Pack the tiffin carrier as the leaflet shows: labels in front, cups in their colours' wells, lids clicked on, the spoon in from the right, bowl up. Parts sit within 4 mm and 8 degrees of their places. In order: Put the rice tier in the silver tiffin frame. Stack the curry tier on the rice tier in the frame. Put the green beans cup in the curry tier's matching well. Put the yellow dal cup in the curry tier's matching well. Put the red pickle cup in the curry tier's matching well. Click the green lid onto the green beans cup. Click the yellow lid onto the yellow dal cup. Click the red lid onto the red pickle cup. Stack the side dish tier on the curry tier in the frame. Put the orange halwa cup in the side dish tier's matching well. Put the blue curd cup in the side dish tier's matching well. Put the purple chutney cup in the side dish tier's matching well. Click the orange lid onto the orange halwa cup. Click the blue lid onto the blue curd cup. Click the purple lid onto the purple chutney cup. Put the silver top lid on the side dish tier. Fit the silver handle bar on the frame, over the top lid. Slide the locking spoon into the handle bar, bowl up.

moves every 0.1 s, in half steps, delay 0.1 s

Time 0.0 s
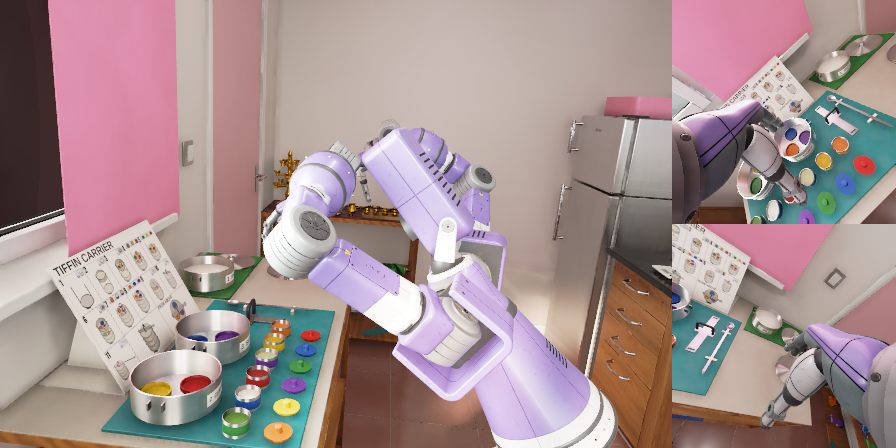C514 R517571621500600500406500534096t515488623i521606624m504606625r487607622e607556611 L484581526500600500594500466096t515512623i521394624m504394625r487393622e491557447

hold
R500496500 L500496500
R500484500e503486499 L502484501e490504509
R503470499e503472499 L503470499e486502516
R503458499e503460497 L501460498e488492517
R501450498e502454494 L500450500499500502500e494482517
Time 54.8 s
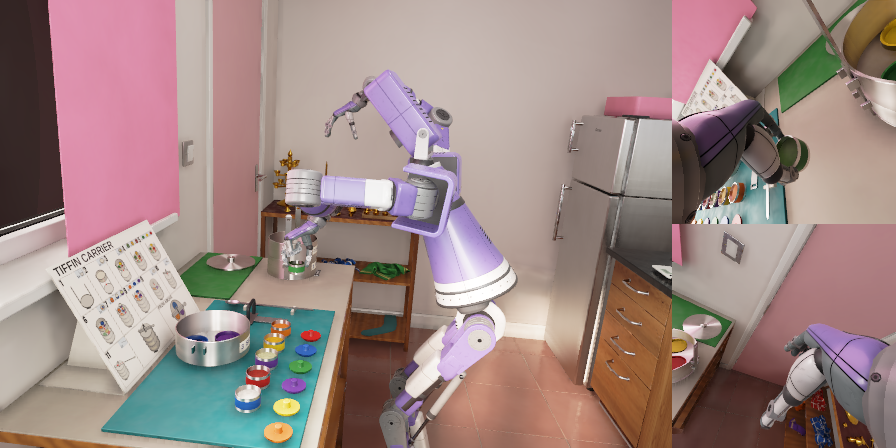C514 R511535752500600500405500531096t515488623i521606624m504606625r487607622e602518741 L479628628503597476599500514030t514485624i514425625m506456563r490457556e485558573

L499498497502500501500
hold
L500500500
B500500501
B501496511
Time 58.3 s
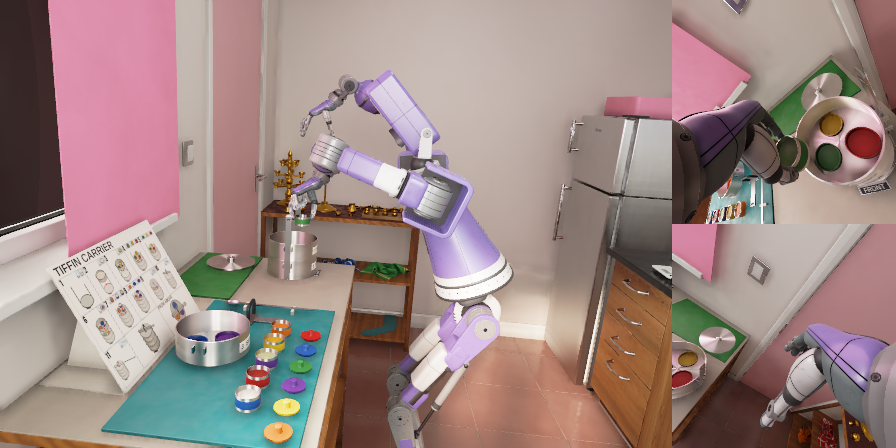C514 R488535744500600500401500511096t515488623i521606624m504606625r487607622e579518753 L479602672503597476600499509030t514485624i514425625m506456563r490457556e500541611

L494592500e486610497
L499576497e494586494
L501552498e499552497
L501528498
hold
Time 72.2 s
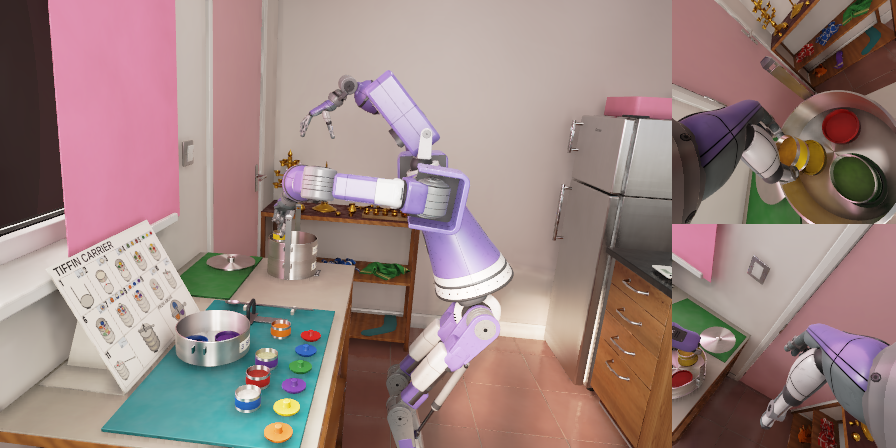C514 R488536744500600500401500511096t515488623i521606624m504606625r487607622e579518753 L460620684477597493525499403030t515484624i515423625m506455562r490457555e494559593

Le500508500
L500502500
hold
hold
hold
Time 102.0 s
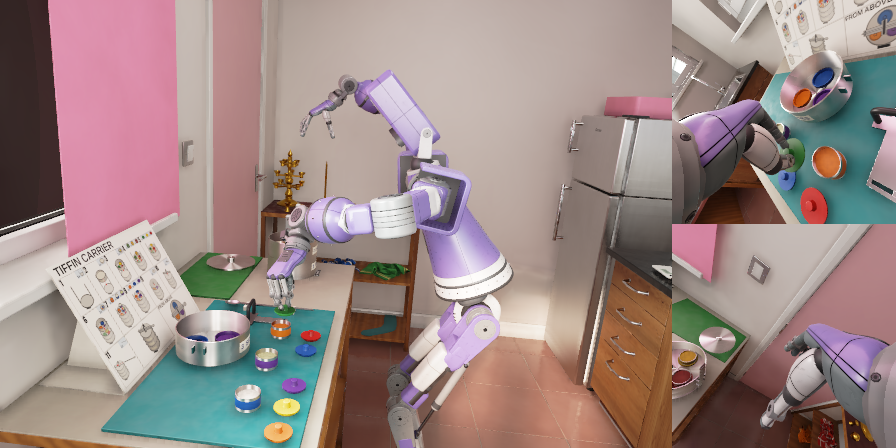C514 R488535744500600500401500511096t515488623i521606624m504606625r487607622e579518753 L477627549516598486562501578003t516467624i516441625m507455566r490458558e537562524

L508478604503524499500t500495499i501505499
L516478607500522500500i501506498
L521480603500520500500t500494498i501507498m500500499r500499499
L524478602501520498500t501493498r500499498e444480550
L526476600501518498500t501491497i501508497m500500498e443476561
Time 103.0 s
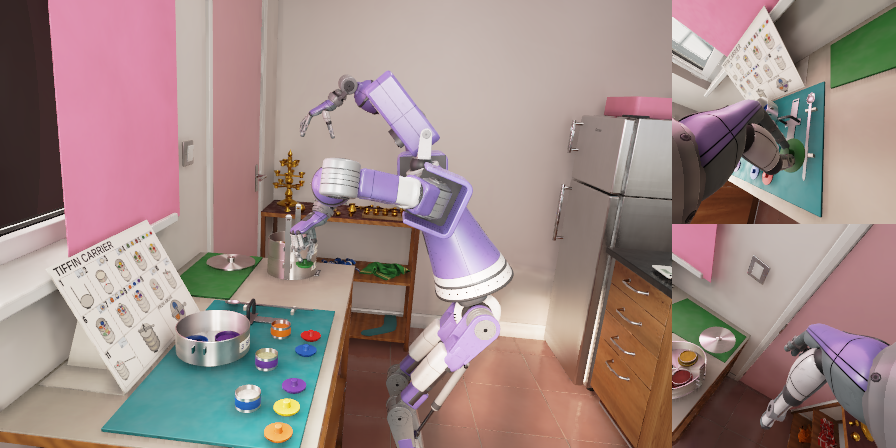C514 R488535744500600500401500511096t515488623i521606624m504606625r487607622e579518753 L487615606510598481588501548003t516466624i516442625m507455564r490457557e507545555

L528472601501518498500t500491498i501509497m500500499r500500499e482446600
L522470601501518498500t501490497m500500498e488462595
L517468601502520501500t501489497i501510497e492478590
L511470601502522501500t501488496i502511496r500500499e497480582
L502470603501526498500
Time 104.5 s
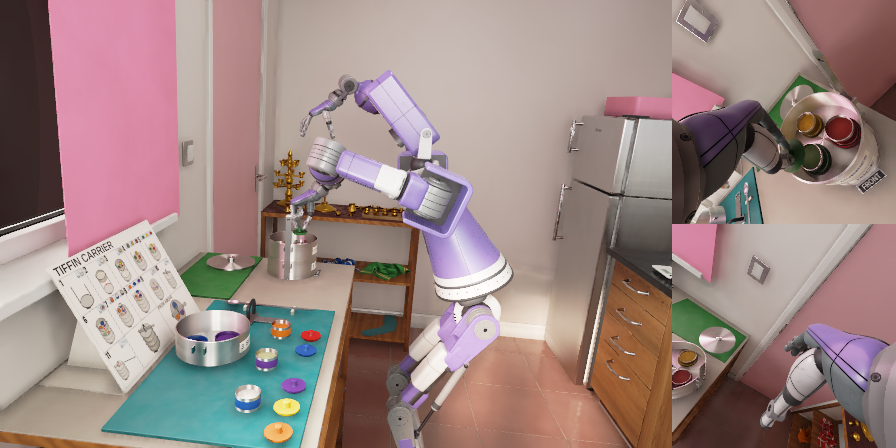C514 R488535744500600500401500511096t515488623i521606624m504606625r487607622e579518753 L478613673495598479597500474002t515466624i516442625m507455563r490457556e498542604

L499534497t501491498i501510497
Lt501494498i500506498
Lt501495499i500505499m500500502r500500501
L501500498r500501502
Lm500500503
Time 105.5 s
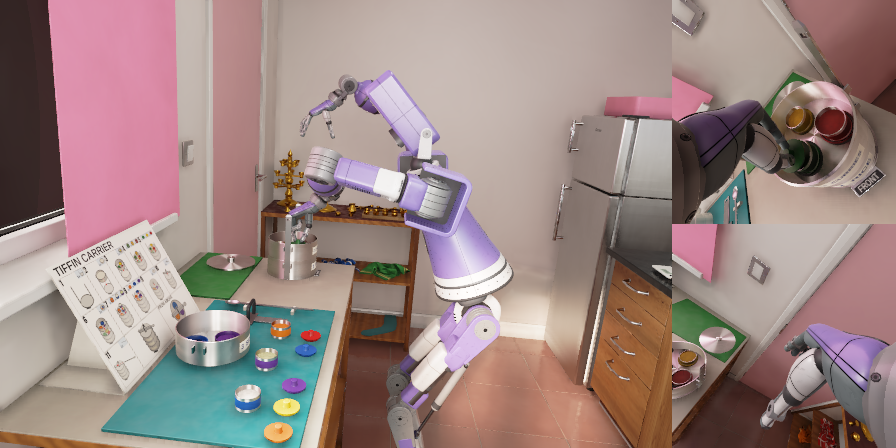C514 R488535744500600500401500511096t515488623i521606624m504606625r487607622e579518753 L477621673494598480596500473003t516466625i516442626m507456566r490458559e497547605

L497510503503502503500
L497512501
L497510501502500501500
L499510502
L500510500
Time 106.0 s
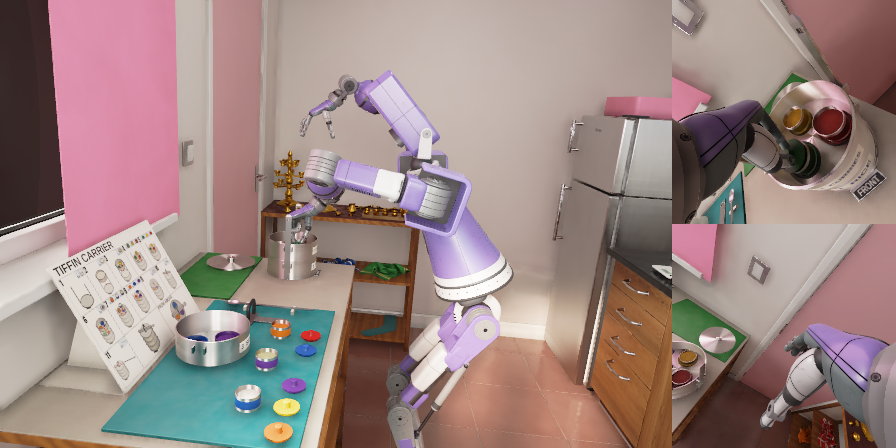C514 R488535744500600500401500511096t515488623i521606624m504606625r487607622e579518753 L476623674493598481596502472003t516466625i516442626m507456566r490458559e496549605

L500510500
L500510500
L500512500t501494498e501500504
L500516500t501493498i501507498
L500518500t502491497i501508497m500500499r500499499
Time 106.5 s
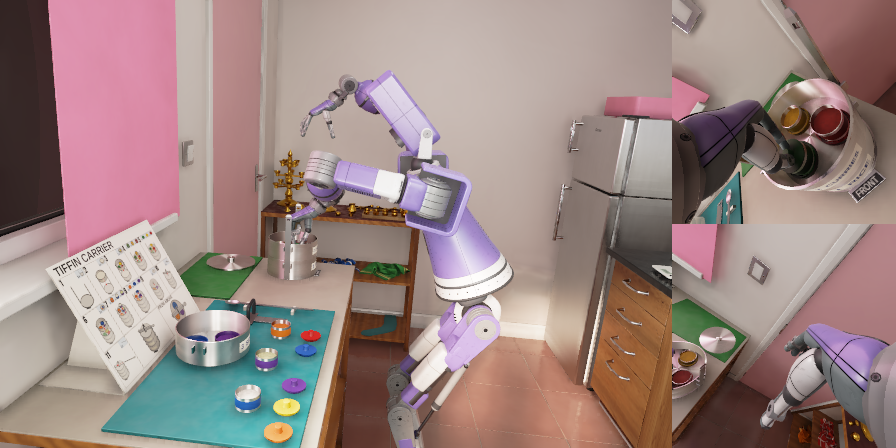C514 R488535744500600500401500511096t515488623i521606624m504606625r487607622e579518753 L476625674492598482596502473002t515466624i516442625m507456566r490458559e496550605

L501520498t502490497i501509497m500500498r500499498
Lt503489497i502510496
L498500499t502488497i502511496m500500498r500499498
hold
Lt501489497
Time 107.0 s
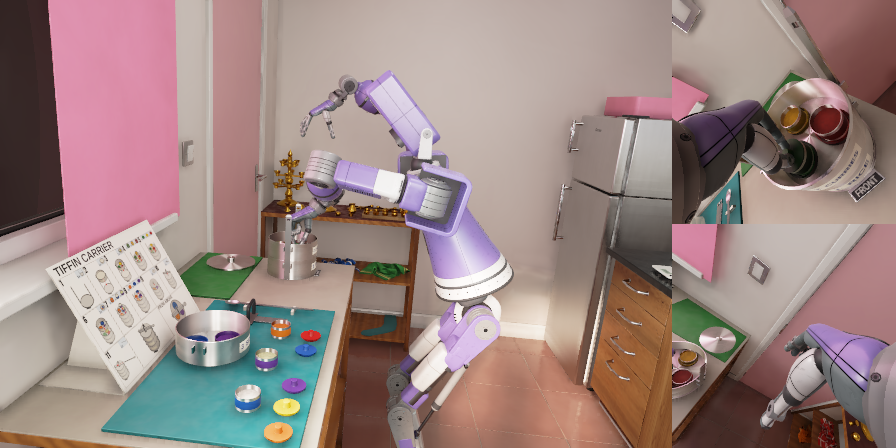C514 R488536744500600500401500511096t515488623i521606624m504606625r487607622e579518753 L476625674493598482596502473002t515466624i516442625m507455564r490457556e496550605

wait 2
L500502500
L501502498t501494498i501506498
Lt500499500i500501500
Lt500501500i500499500
Lt500502500i500499500
Lt500502500i500498500
Lt500503500i499498500
Lt500509500i499491500m500501503r500501503
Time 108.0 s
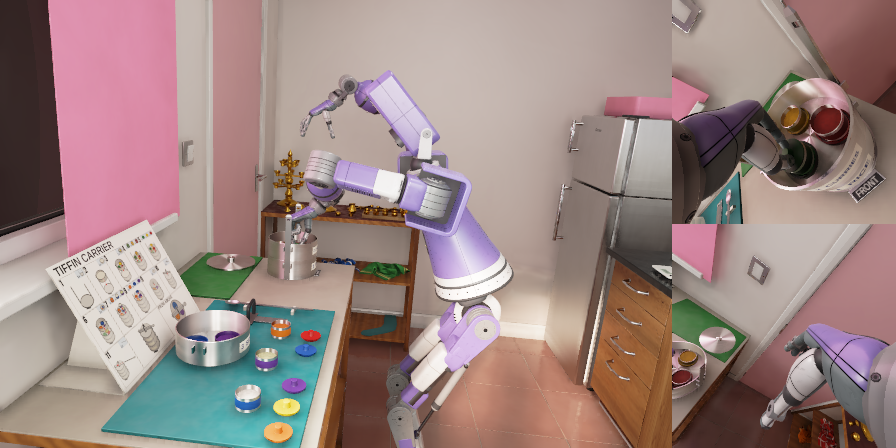C514 R488535744500600500401500511096t515488623i521606624m504606625r487607622e579518753 L476625674493598482596502473004t515467624i516440625m507455563r490457556e496550605

Lt500510500i499489499m500500504r500503506
Lt500510500i499490499m500500504r500503507
Lt501508501i500496500m499500507r500501506
Lt501503501m499501507r500500505
Lt501498500i500499500
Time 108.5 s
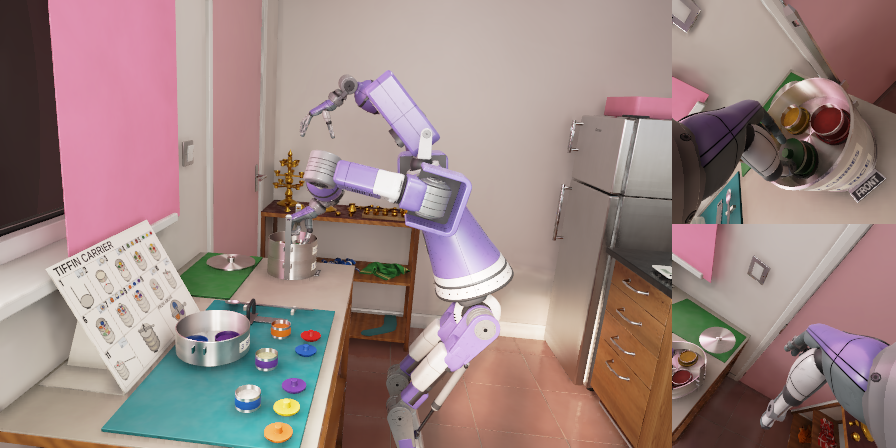C514 R488535744500600500401500511096t515488623i521606624m504606625r487607622e579518753 L476625674493598482596502473019t514477624i515429625m507456569r490460563e496550605

Lt501491499i501504500m500500501r501500500
Lt501487498i501509499m500500497r500500497
L500490500i501509499
L500468500t501489498i501508498m500500497r500500497
L498440499m500500497r500500497
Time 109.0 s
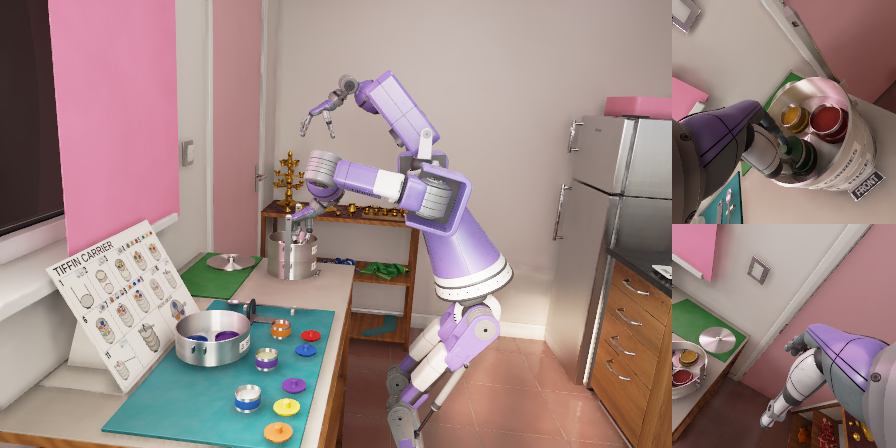C514 R488535744500600500401500511096t515488623i521606624m504606625r487607622e579518753 L477624673493598482596502472011t515471624i516434625m506457571r490460563e496549605

L499414496500496500500t500497499i500503499m500500497e509450486
L501402490500492500500t499509502i499495502m500500505r500500504e515442486
L503398480500488500500e516444478
L501404462501484498500i499496501e517448464
L500412441503478499500
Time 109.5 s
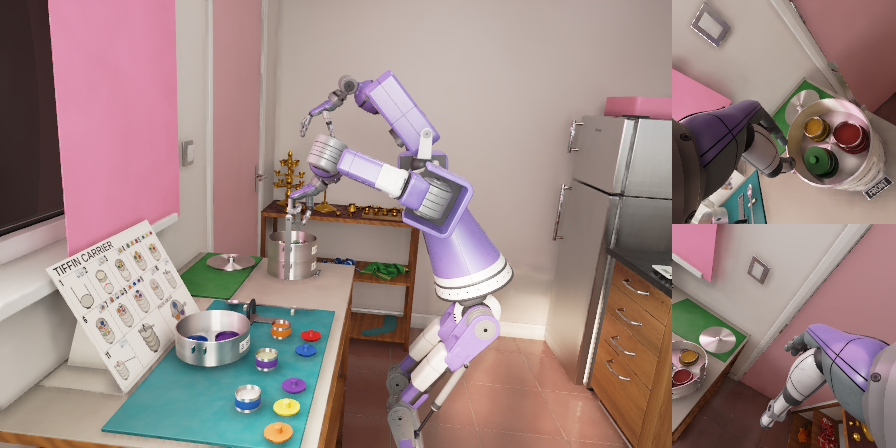C514 R488536744500600500401500511096t515488623i521606624m504606625r487607622e579518753 L477602671493598482597502478012t515472624i516433625m506457573r490460564e499537600

L501434420503474499500
L501462405503470499500
L500490398501468498500e512490430
L497510393500466500500e512498424
L495524394502466501500e512510424
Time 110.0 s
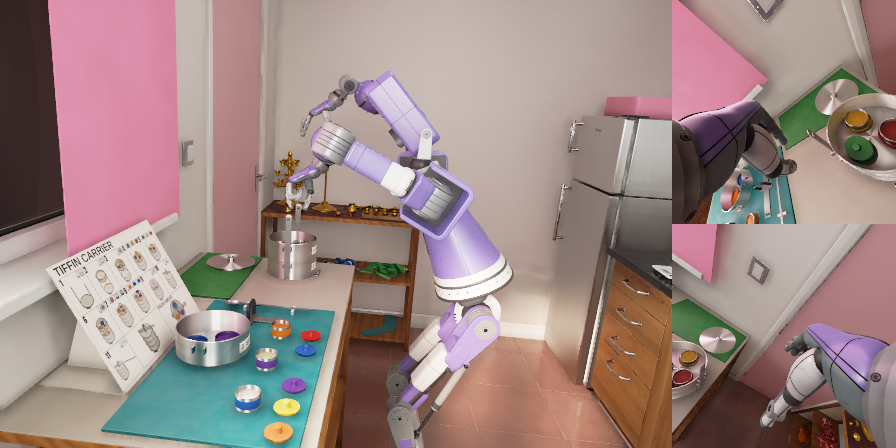C514 R488535744500600500401500511096t515488623i521606624m504606625r487607622e579518753 L477587649499599484600502503016t515475625i515432625m506457574r490460566e503529582

L494534396503468499500e512520428
L493538398501470498500
L493540400500470500500
L491544399502470501500
L488546401502472501500e526530433
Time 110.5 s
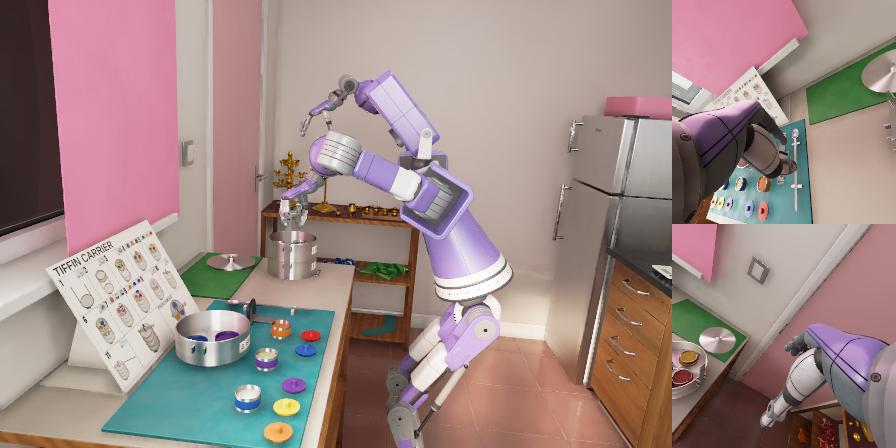C514 R488535744500600500401500511096t515488623i521606624m504606625r487607622e579518753 L476596621503599486595502532016t515475625i515432625m506457574r490460566e507534562

L487544404502472501500
L486542402502470501500
L485542404502472501500
L483544399501470503500e536534447
L482542400501470503500e537524454
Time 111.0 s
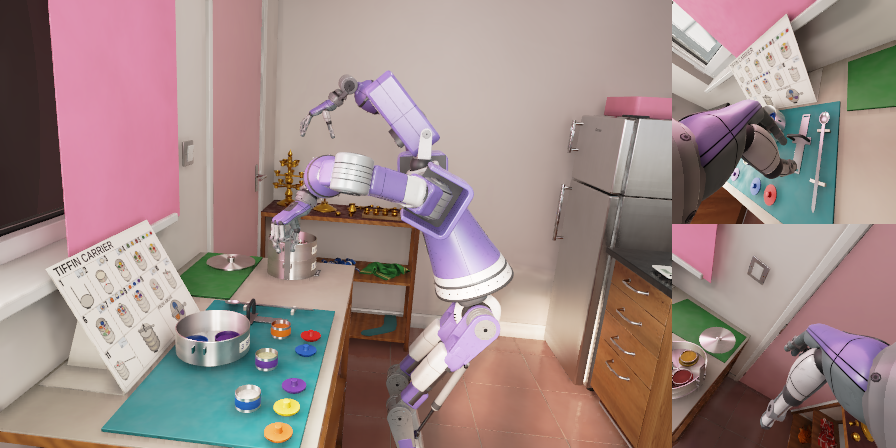C514 R488535744500600500401500511096t515488623i521606624m504606625r487607622e579518753 L472608594506599490582501557016t515475625i515432625m506457574r490460566e516544543

L482540400501470503500
L484538401501472503500
L484538399501470503500
L486536400501470503500
L489534397501468503500e533518473
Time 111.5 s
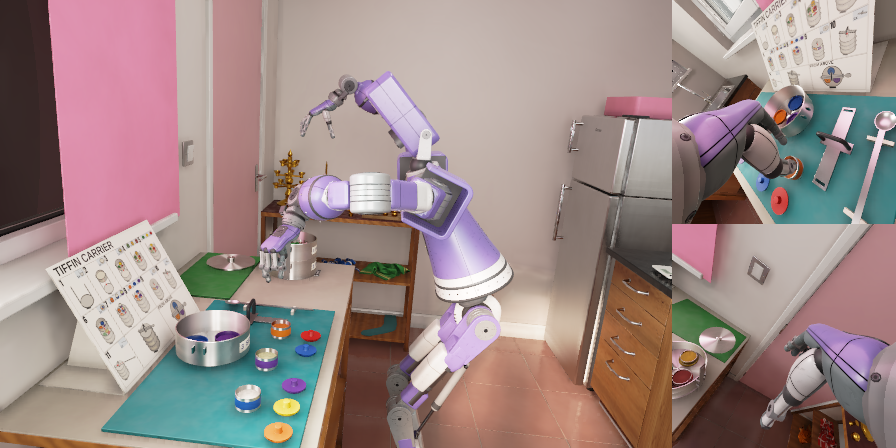C514 R488535744500600500401500511096t515488623i521606624m504606625r487607622e579519753 L467619567506600494563501577016t515475625i515432625m506457574r490460566e526552531

L493530398501468503500e531514479
L496528395501468503500e533516478
L502528397501468503500e530524481
L505524394501468504500e532528481
L511518396499468504500e529518483
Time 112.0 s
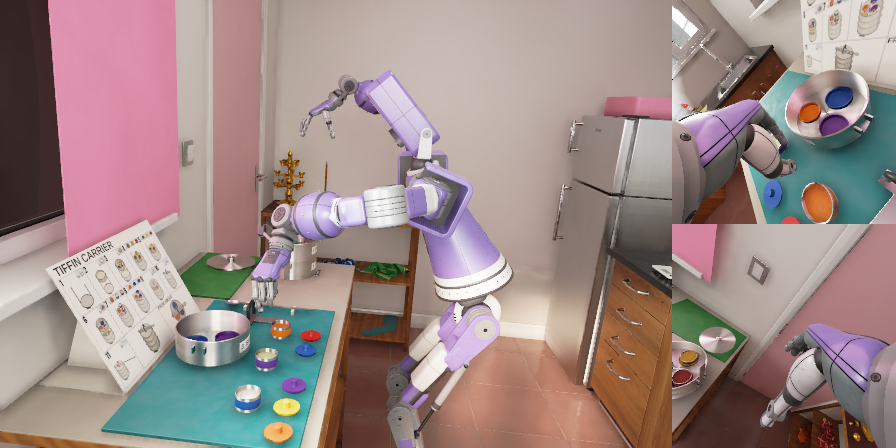C514 R488535744500600500401500511096t515488623i521606624m504606625r487607622e579518753 L466627538506600498537500593016t515475625i515432625m506457574r490460566e535558525

L518514394499466504500
L524514394501466503500
L528512395501466503500
L532510397499466504500
L536508398499466504500
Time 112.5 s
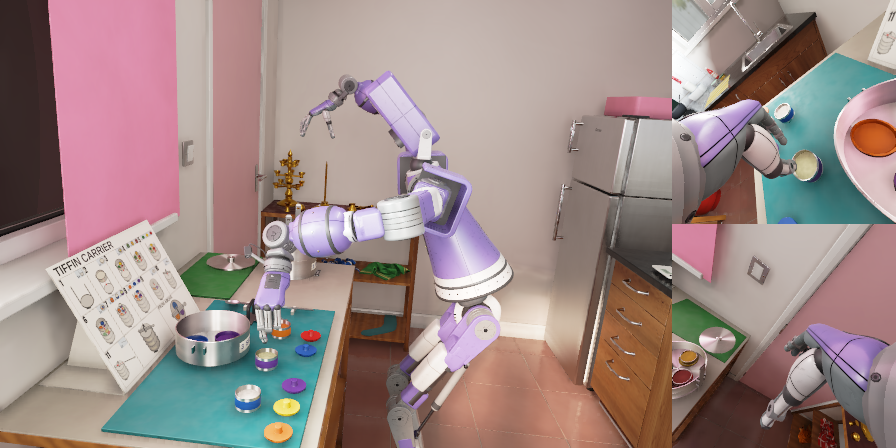C514 R488535744500600500401500511096t515488623i521606624m504606625r487607622e579518753 L471632509504600500506499600016t515475625i515432625m506457574r490460566e543562521

L536508402499468504500
L541508402499466502500
L540510404499464504500
L539516412497464503500e492500504
L531524435497472501500e485502507
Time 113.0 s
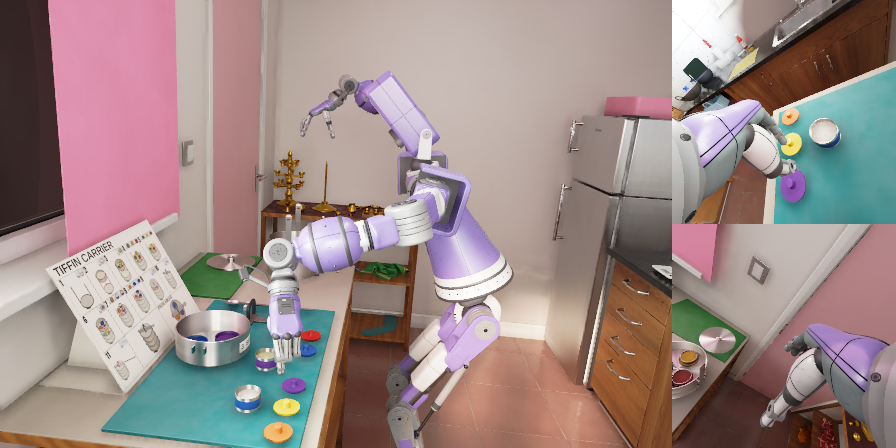C514 R488535744500600500401500511096t515488623i521606624m504606625r487607622e579518753 L482634482501600501473499596016t515475625i515432625m506457574r490460566e546565520

L516532465497484501500e478506507
L506532489498492499500e487508508
L500518500
L499506502500500500500
hold
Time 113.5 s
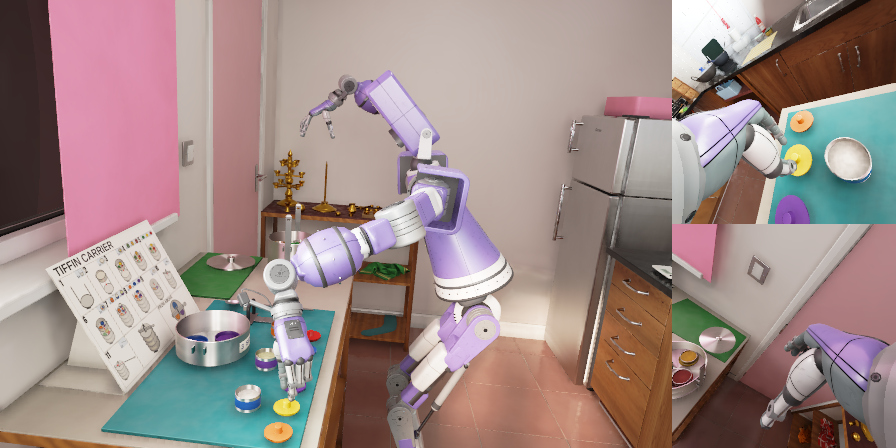C514 R488536744500600500401500511096t515488623i521606624m504606625r487607622e579518753 L486641473500600500459500591016t515475625i515432625m506457574r490460566e542566521

hold
hold
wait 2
L502512501
L502524501
L500528500
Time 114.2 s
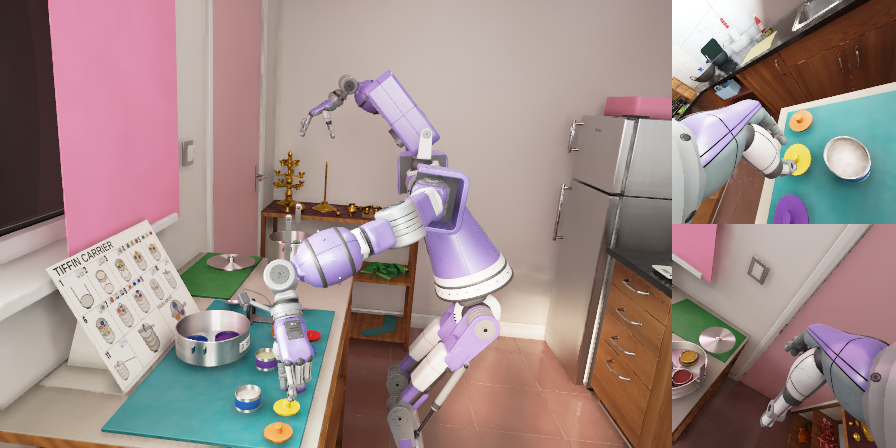C514 R488535744500600500401500511096t515488623i521606624m504606625r487607622e579518753 L486642473500600500459500591016t515475625i515432625m506457574r490460566e542566521

L499526502
L499516502
hold
hold
Lt500496500i500502500
Lt500494500i500504500
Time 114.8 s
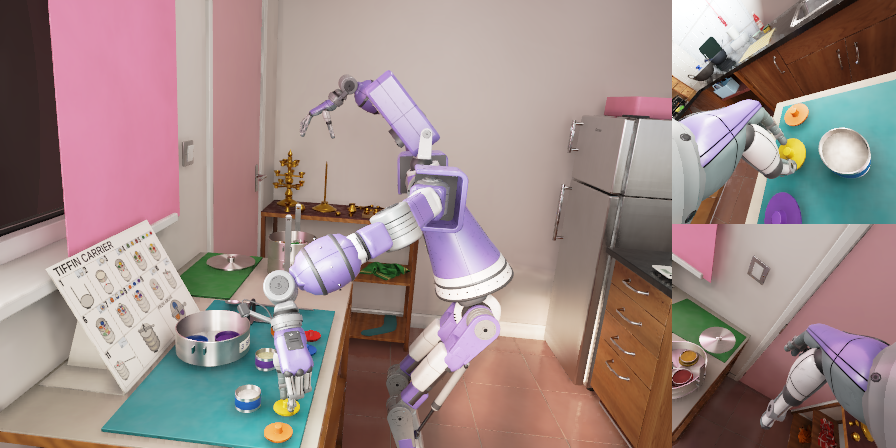C514 R488535744500600500401500511096t515488623i521606624m504606625r487607622e579518753 L486647473500600500459500591016t515475625i515432625m506457574r490460566e540568522

Lt500494500
Lt500495500i500504500
Lt500495500i500504500
Lt500495500i500504500
Lt500495500i500504500
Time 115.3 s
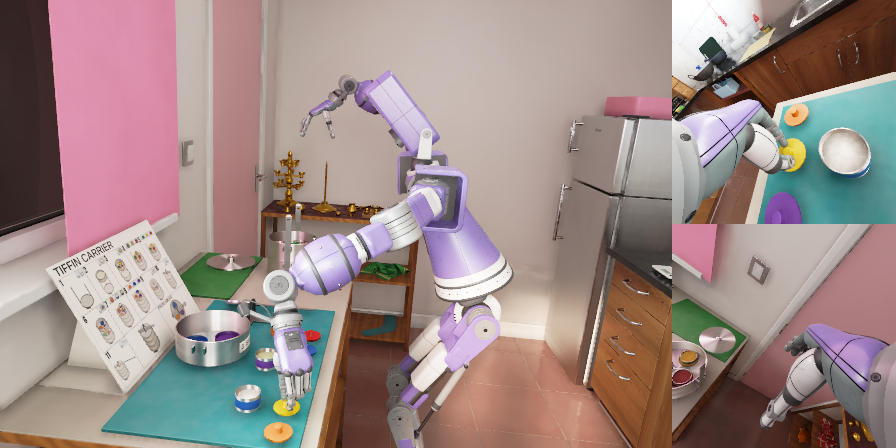C514 R488535744500600500401500511096t515488623i521606624m504606625r487607622e579518753 L486647473500600500459500591005t515467625i516437625m506457574r490460566e540568522

Li500505500
Lt500496498i500504499
Lt500492497i501508497m500500498r500500498
Lt501488496i502511496m500500497r500500497
Lt501488496m500500497
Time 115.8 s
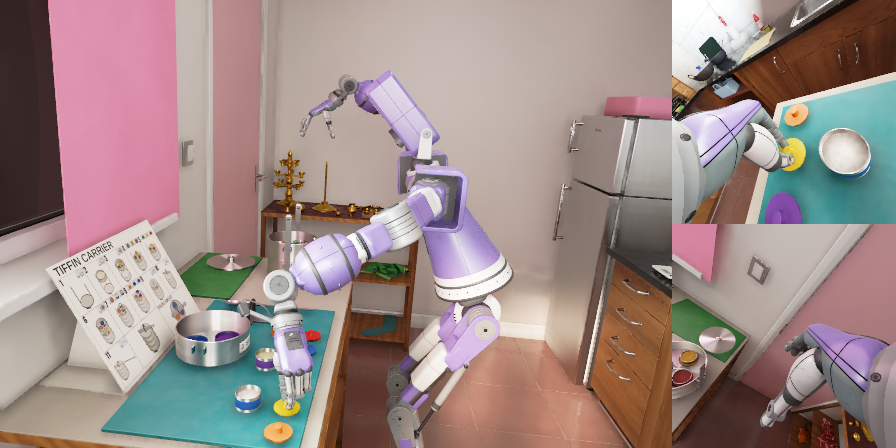C514 R488535744500600500401500511096t515488623i521606624m504606625r487607622e579518753 L486647473500600500459500591001t515465624i515440625m506457574r490459565e540568522

Lt502487496m500500497r500500497
Lt501488496m500500497r500500497
Lt501492498i501507498m500500497
Lt500495499i500504499m500500497r500500497
L500496500m500500497r500499498
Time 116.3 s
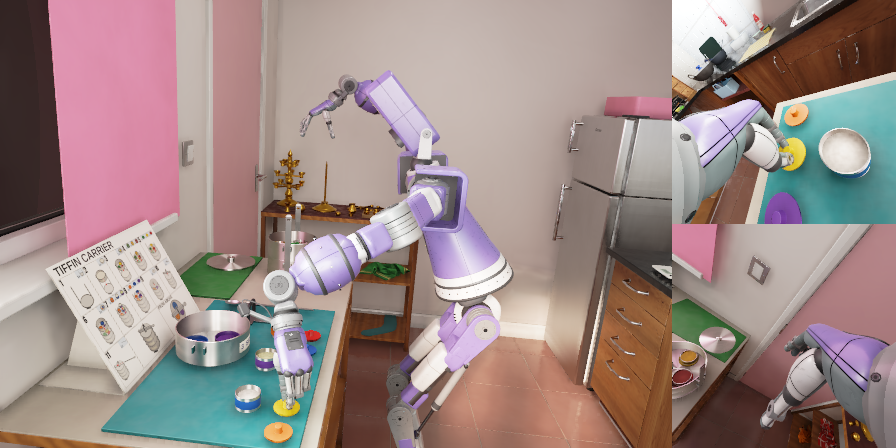C514 R488535744500600500401500511096t515488623i521606624m504606625r487607622e579518753 L486647473500600500459500591001t515464624i516440625m506456569r490459560e540568522

L500480500m500499498
L500464500t501494498
L495458509500512500500
L489456519500526500500
L482452532500532500500
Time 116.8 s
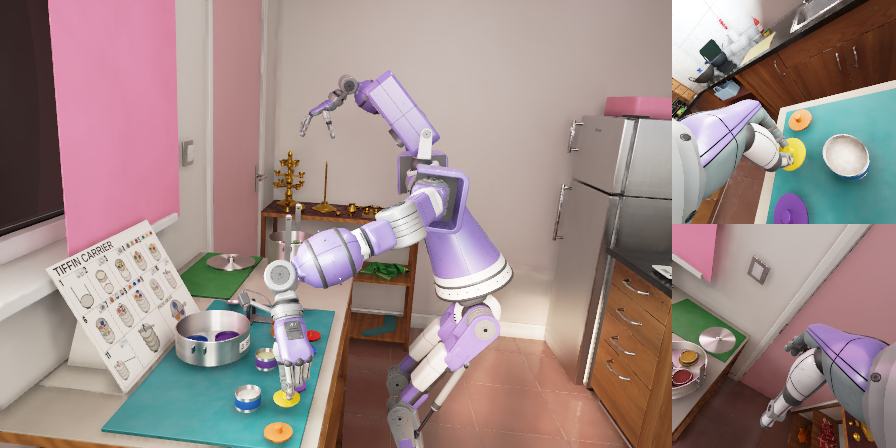C514 R488535744500600500401500511096t515488623i521606624m504606625r487607622e579518753 L486641474500600500463500593002t515464624i515439626m506455566r490459558e543566521

L477450543500534500500i501506498r500500501
L472448550500536500500t501493498i501507498
L473446554500538500500t501492498i502508498m500500499r500499499
L472448556500538500500t501490497i502509497m500500498
L471448558500538500500t501489497i502510497m500500497r500499498
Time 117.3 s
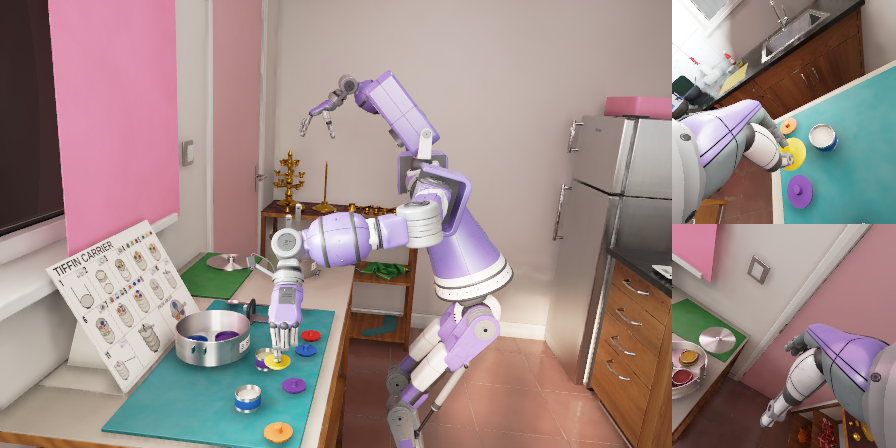C514 R488535744500600500401500511096t515488623i521606624m504606625r487607622e579518753 L479627485500600499495501600002t515464624i516439625m506455566r490458559e553564518

L472448562503536499500t501491497i501509497r500499498
L471450564503536499500t501492498i501508498
L470452568500538500500t501493498i500506498
L471454570500538500500t501494498i500505498m500500501r500501501
L470454572502536501500t501495498m500500502r500501502
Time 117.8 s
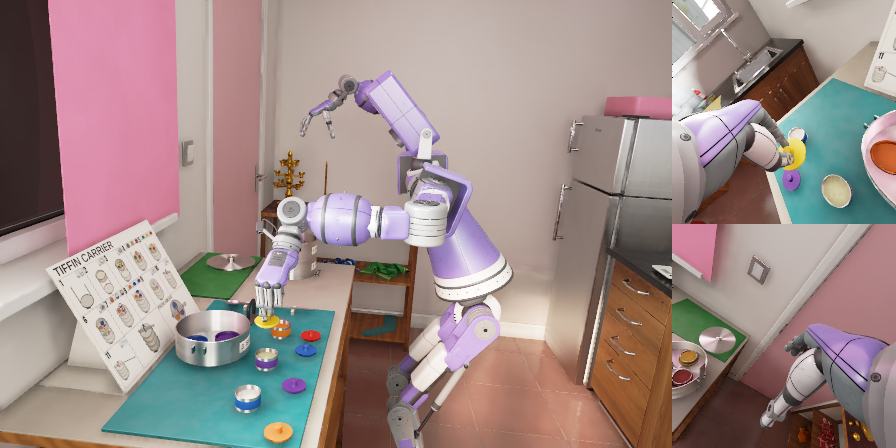C514 R488535744500600500401500511096t515488623i521606624m504606625r487607622e579518753 L471613503500600499530501595001t515464624i516439626m506455563r490457556e555563517

L472454575502536501500
L473456577500536500500m500500502
L474458580500538500500t500495499r500500501
L474460582501538498500e477480507
Re503496499 L474462586500538500500e473474510
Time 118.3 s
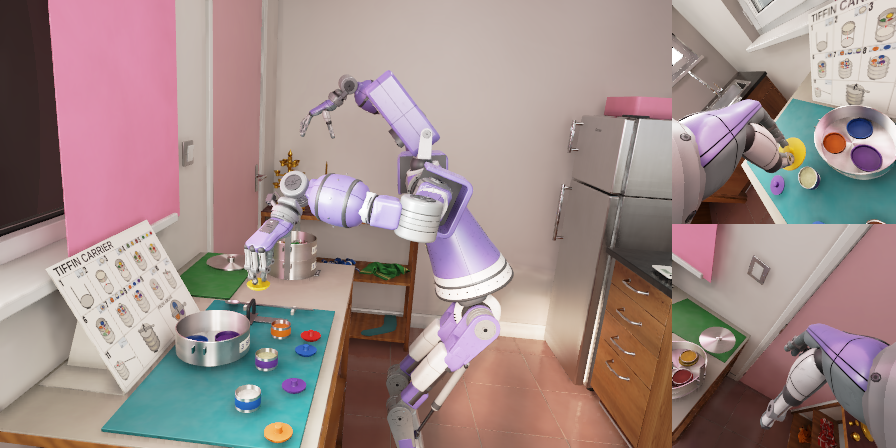C514 R488535744500600500401500511096t515488623i521606624m504606625r487607622e579518753 L464600523499600499561501579002t515464624i516439625m507456566r490458558e551561518

L476466587502536501500
L478468588502536501500m500500501
L478468594500538500500
L480472595501538498500
L479474596503538499500
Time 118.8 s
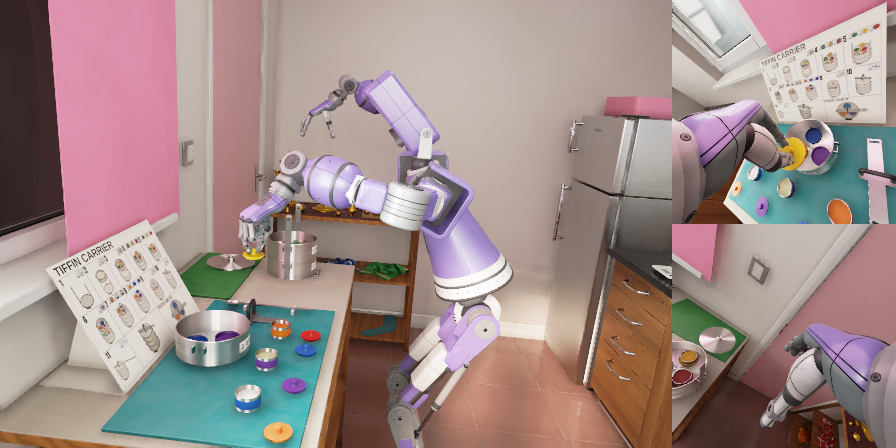C514 R488535744500600500401500511096t515488623i521606624m504606625r487607622e579518752 L457591548499600499585501553002t515464624i516439625m507456566r490458559e543555522

L480476593502536501500e464472524
L484478594500536500500
L487482586500534500500
L491490556502522501500
hold
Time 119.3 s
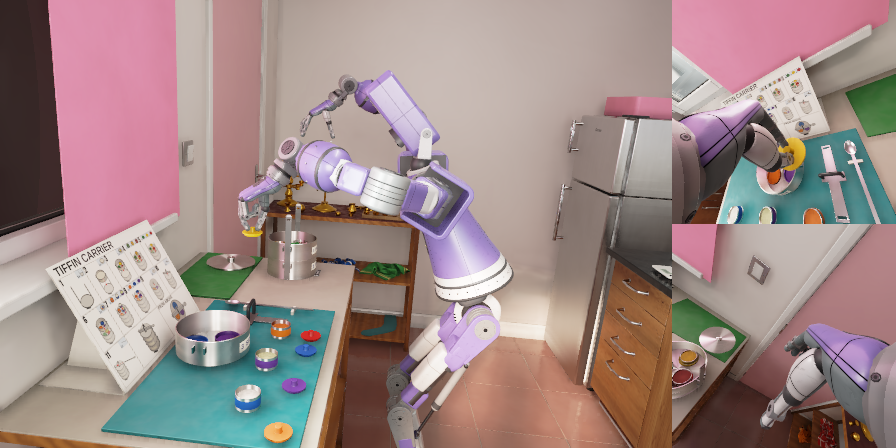C514 R488535744500600500401500511096t515488623i521606624m504606625r487607622e579518752 L452584574500600499598500520002t515464624i516439625m507456567r490458559e532548528

L500500500
hold
L500498506500502500500
L494494540500516500500
L490490577500530500500
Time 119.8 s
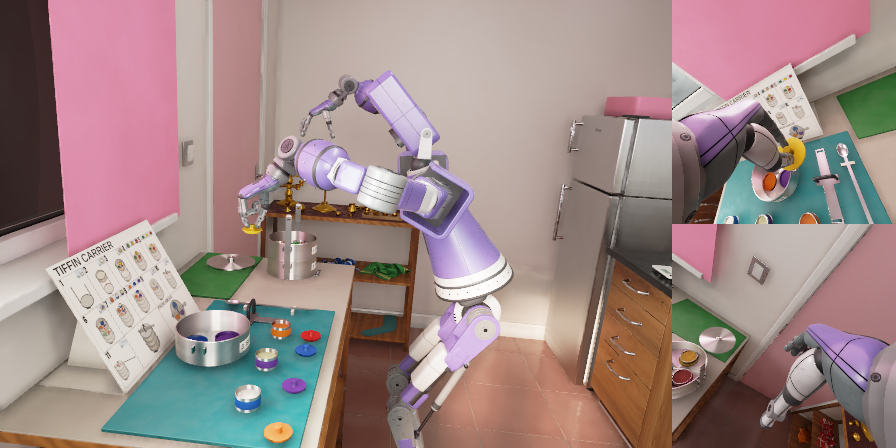C514 R488535744500600500401500511096t515488623i521606624m504606625r487607622e579518752 L452584576500600500599500517002t515464624i516439625m507456567r490458559e531548529

L490490594500536500500e463480534
L490494594500536500500e462480537
L493496593500536500500e464484536
L495498592500538500500
L497502588502538501500t501493498i501506498
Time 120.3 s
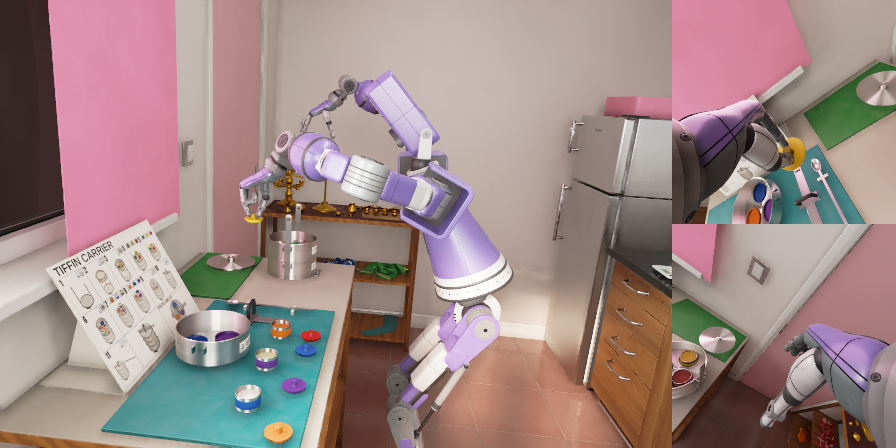C514 R488535744500600500401500511096t515488623i521606624m504606625r487607622e579518752 L450582600500600500599500485002t515464624i516439625m507456567r490458559e521543538

L498504590502538501500t501495499i501505499m500500499
L499506587500536500500t501494498
L502508585500536500500t501495499e468496544
L504512584502538501500m500500501
L506514580502538501500i500506498
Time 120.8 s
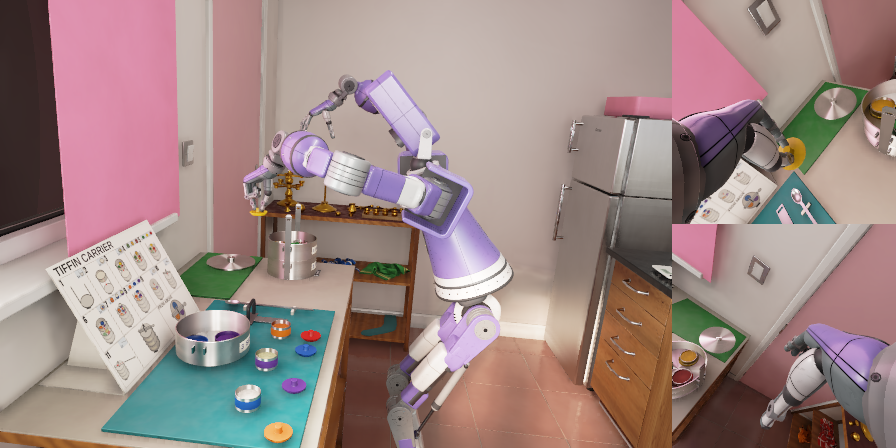C514 R488535744500600500401500511096t515488623i521606624m504606625r487607622e579518752 L449583624500600499587499451002t515464624i516439625m507456566r490458559e511543550

L506518579502536501500t501493498i501507498m499500500
L507518577502536501500t501494498i501506498
L510522575500536500500i501505499e473512548
L510524574500536500500t500495499e477510549
L512526574500538500500t500494498m501500501
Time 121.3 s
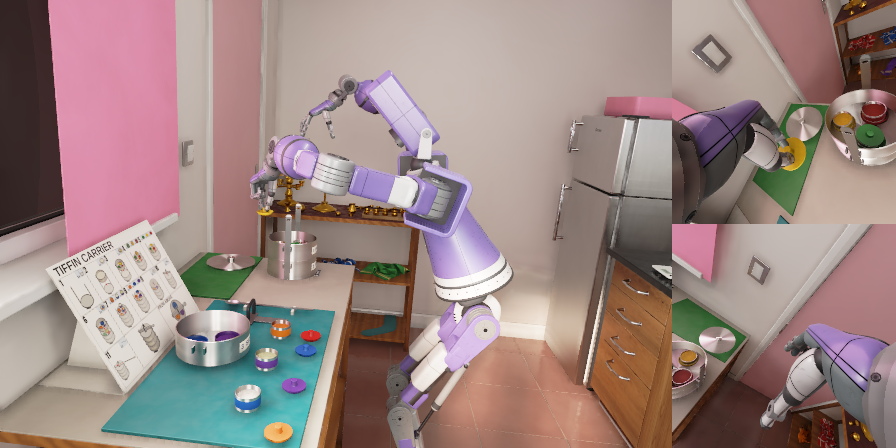C514 R488535744500600500401500511096t515488623i521606624m504606625r487607622e579518752 L451588646500600500565500424002t516464624i516439625m506456566r490458559e503546562

L513526572502538501500i500506498
L514534569502536501500t501493498i501507498m501500500
L513534566500536500500t501495498i501506498m500500499r500500499
L515536567500538500500t500494498i501507498
L516538565502536501500t500492498i501508498m500500498
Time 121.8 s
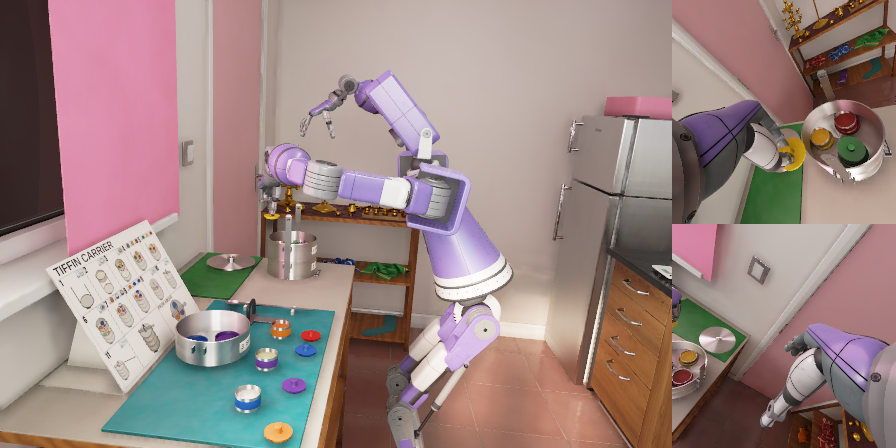C514 R488535744500600500401500511096t515488623i521606624m504606625r487607622e579518752 L455596666500600500535500406001t516464624i516439625m507456566r490458559e497553578

L515544560502536501500t501491497i501509497r500500499
L514550556500538500500t501489497i501510497m500499498r500499498e495534564
L513560549499536502500i502511496
L510566539499532502500t501489496
L507562522500520500500
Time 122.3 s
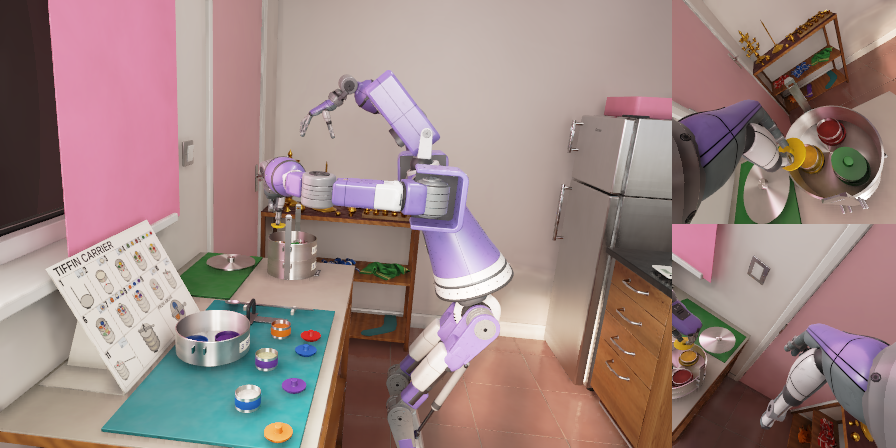C514 R488535744500600500401500511096t515488623i521606624m504606625r487607622e579518752 L459609682500600500500500400001t515464624i516440625m507455564r490457556e494563595

L502550507500508500500m500500499
L498530499t501491497i501509497
Lt501494499i501505499
Lt500495499i500504499m500501502r500501501
Lr500501502
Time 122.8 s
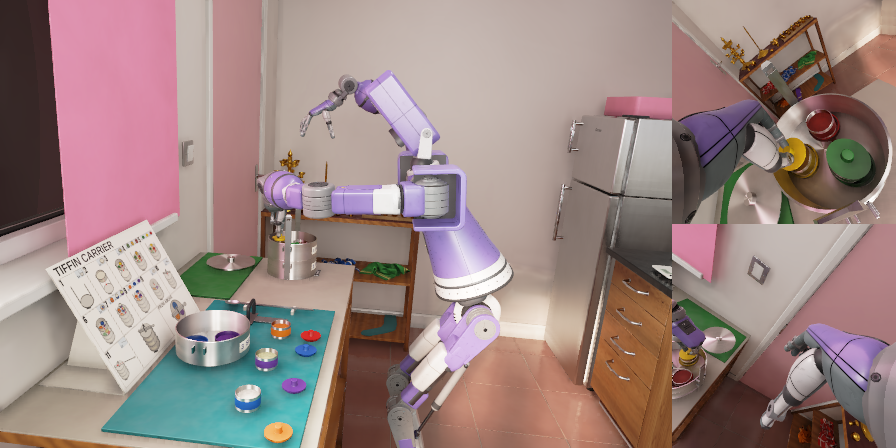C514 R488535744500600500401500511096t515488623i521606624m504606625r487607622e579518752 L459620684500600500491500400002t515464624i516440625m507455563r490457556e495571600

Lm500501503
Lt501495499r500501502
hold
hold
L502502501
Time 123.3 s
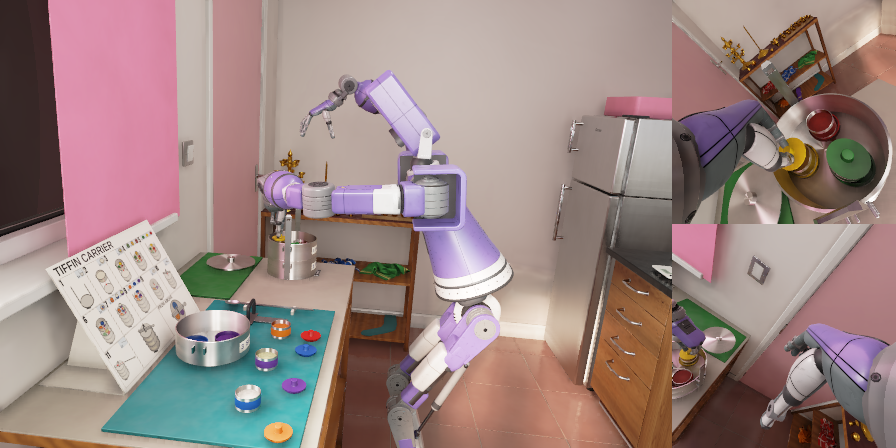C514 R488535744500600500401500511096t515488623i521606624m504606625r487607622e579518753 L459620684500600500491500400001t515464625i515439625m507456566r490458559e495570600

L500506500501502498500
L500510500
L499510502499500496500
L499510502
L499510502
